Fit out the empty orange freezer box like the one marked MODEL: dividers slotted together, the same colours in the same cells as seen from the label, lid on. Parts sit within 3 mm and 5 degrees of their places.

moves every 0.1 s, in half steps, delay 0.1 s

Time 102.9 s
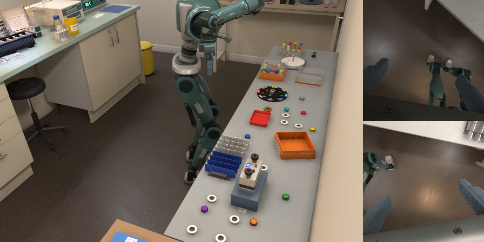C534 R523661596500600500499500400110e579602647 L613665822500600500499500400110e556622870

hold
R500504500 L500504500
R500516500e500516500 L500516500e500516500
R500532500e500534500 L500532500e500534500
R500544500e500544500 L500546500e500544500
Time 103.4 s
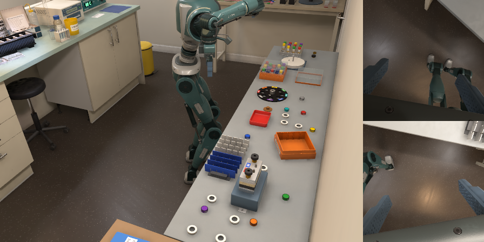C534 R523664596500600500499500400110e579603647 L613668822501600500498500400110e556623870

R500552500e501546499 L500552500e499546501
R500548500e501544499 L500546500e499544501
R500542500e500540500 L500542500e500540500
R500540500e500540500 L500540500e500540500
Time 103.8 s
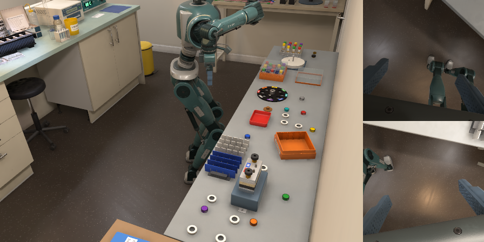C534 R523674596500600500499500400110e580613647 L613678822501600500499500400110e556633871

R500538500e500540500 L500538500e500540500
R500538500e500538500 L500538500e500540500
R500536500e499536501 L500536500e500538500
R500526500e497534503 L500526500e500534500
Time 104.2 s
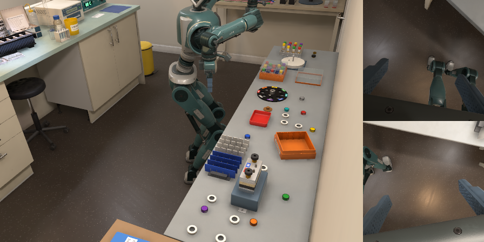C534 R523683596500600500499500400110e580622647 L613687822501600500498500400110e556642871

hold
hold
hold
hold
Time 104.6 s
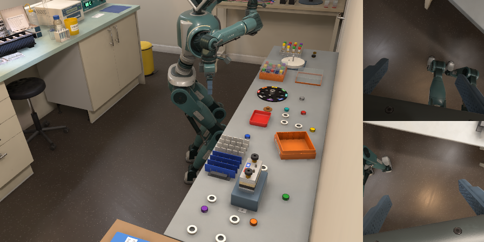C534 R523685596500600500499500400110e579626647 L613689822501600500498500400110e556646870

hold
hold
L500500497
L501500487494498500500
L501500473492496500500
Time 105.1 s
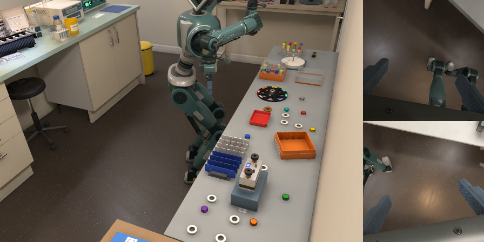C534 R523685596500600500499500400110e579626647 L613689822500600500499500400110e556646870

L500498462487492502500
L498496449482490502500e508492494
L497496436477488504500e511488491
L493492425475484506500e512484490
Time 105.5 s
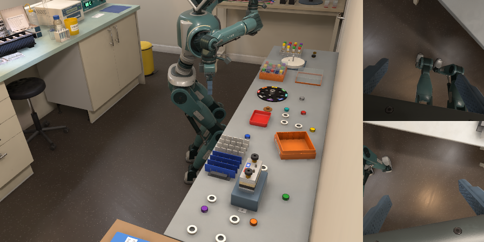C534 R523685596500600500499500400110e579626647 L613689812500599488505488401110e558645869

L490488414472482509500e517486488
L489482404466478512500e518488487
L484476394464474518500e519486485
L480468387462468522500e521482481
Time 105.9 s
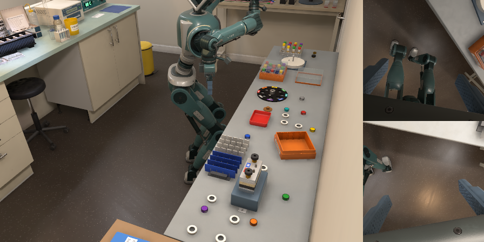C534 R523685596500600500499500400110e579626647 L611686793495594466522467408110e562642867

L477460385461464529500e521482481
L475452380459462538500e523482478
L476446379459458547500e525478474
L477440382461454554500e523476472
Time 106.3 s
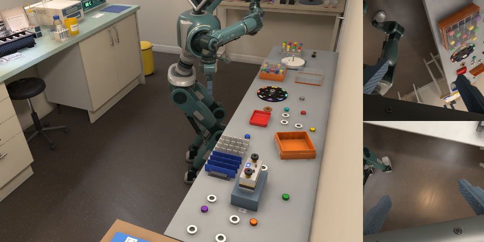C534 R523685596500600500499500400110e579626647 L606676767487577438555453431110e567638862

L479434385464450562500e523476470
L487432389465446572500e524476468
L500436395467442579500e524476465
L511440403471440586500e523476464
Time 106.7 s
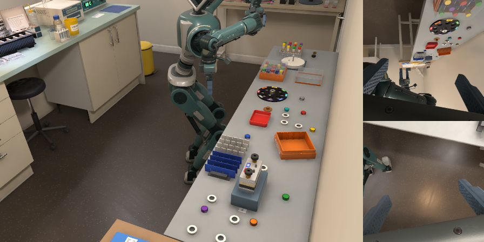C534 R523685596500600500499500400110e579626647 L602662742485550415593477471110e572632855

L521448413473438593500e523478461
L534458423476434598500e521476460
L548474438478432603500e519478460
L558488453478430608500
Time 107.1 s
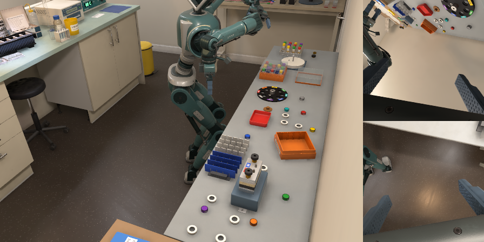C534 R523685596500600500499500400110e579626647 L608652723502527404588544515110e577626846

L567502470479426610500
L569510485476424607500
L565518501473424604500
L560526515473426601500e509494478
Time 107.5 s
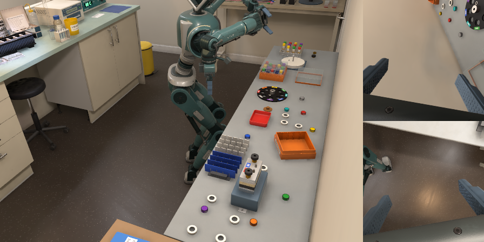C534 R523685596500600500499500400110e579626647 L622653718535526410512594531110e580623838

L553530525472426597500e505490480
L542534534469424592500e505496486
L532536541467422587500e507502490
L521536545467424584500e507504493
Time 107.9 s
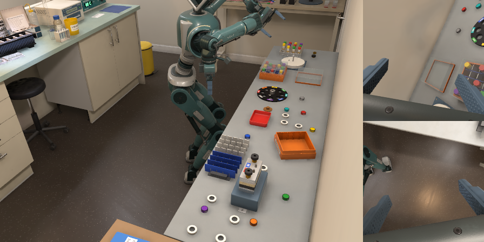C534 R523685596500600500499500400110e579626647 L632660724557542429436577494110e582622834

L510538545470426579500
L497538547473426576500
L484538546475426570500
L476536543478428564500
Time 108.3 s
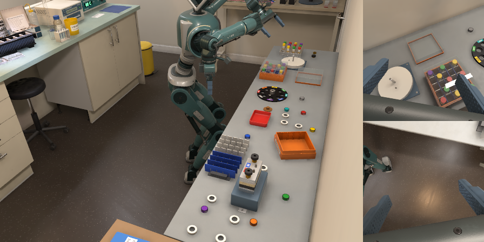C534 R523685596500600500499500400110e579626647 L633668734560564451424524439110e584623833

L467534541483430561500
L462530541488434557500e506506497
L455524540490436551500e507510498
L452522537494440550500e506508500
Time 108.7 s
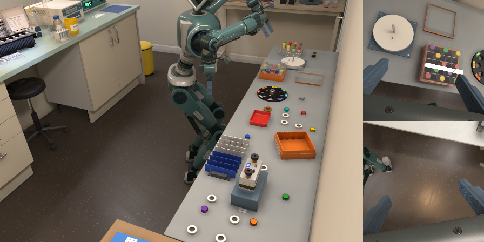C534 R523685596500600500499500400110e579626647 L626675743546584471464488408110e584623832

L450516533497444544500e504504496
L450512530501448540500e504502496
L450508527505454535500e504502496
L451504526507460531500e503504497
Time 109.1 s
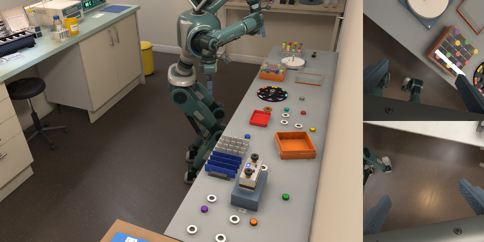C534 R523685596500600500499500400110e579626647 L615678750526595485510482402110e585624832

L457500523507464528500e501504499
L462498522508468524500e501502499
L467496518508472518500e504502498
L471496514508478515500e504502498
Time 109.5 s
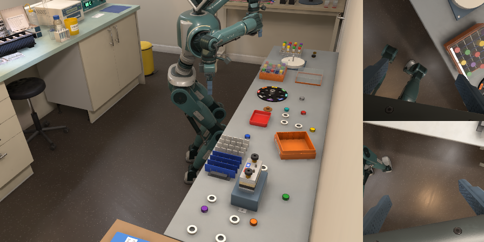C534 R523685596500600500499500400110e579626647 L605678755510599495538491408110e586625832

L475498512506484514500e501502499
L482498510505488510500e500502500
L489496506503490506500
L494498503502494504500
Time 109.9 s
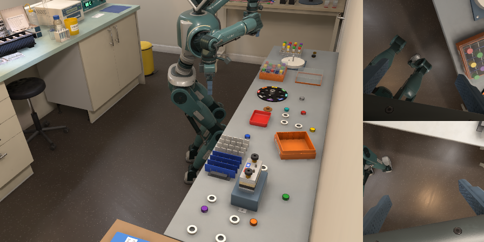C534 R523685596500600500499500400110e579626647 L601677758501600499549499413110e586626832

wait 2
L500500500
hold
B501498498
B501495495
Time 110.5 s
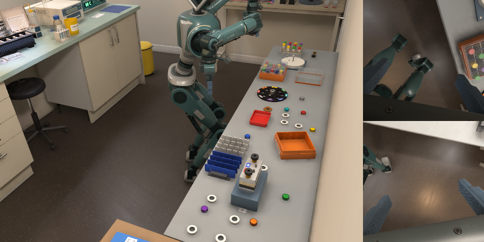C534 R523685596500600500499500400110e579626647 L600677758500600500551500414110e586625832

B502492492
B503489490
B503487488
B503485485
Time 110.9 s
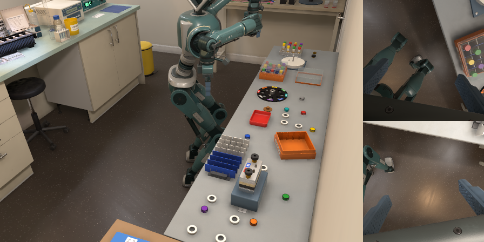C534 R521685592500600500497500400110e578626642 L601677753500600500549500413110e589625827

B504483483
B505481481
B505478479
B506476477
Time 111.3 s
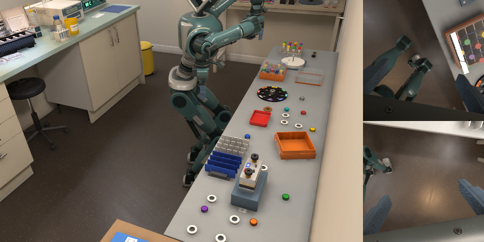C534 R515685585500600500492500400110e574626632 L603677741500600500544500410110e594625816

B506474475
B506473473
B507471471
B507469470
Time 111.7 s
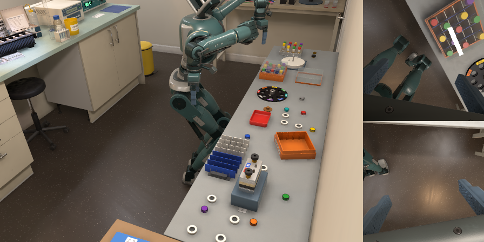C534 R505685573500600500485500401110e568626616 L605677722500600500538500407110e602625798

B508467469
B508466467
B508465465
B508464464
